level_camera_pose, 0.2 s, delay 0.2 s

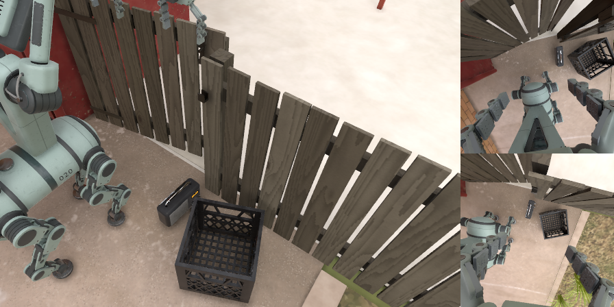R -112 547 889, 0 100 0, 82 0 -58, 116. L -408 627 1152, 0 100 0, 82 0 -57, 116. Camera 1663, 4 77 63, 100 -5 0
R472637472500600500582500442116 L398657538500600500582500443116

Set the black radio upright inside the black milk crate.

R472647472 L398667538500600500582500443116
